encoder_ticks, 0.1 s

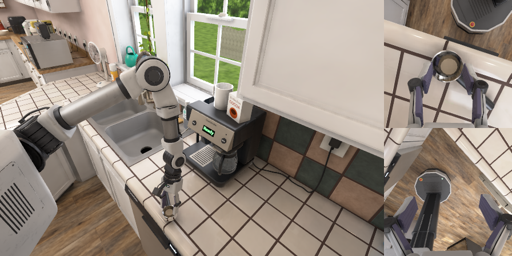R joints 152 0 92 0 -60 0, 564 -248 397, 0 0 -100, 0 -100 0, 96. L joints 120 21 116 21 -14 -159, 432 278 64, -10 -31 -94, -87 49 -7, 50. Torso joints 832. Camera 540 -197 786, -3 82 -57, 100 5 1
3779,2048,3094,2047,1364,2048,96,3415,2292,3368,2292,1886,237,50,832

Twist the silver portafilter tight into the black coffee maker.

3779,2048,3094,2047,1364,2048,96,3439,2318,3381,2187,1886,371,50,832
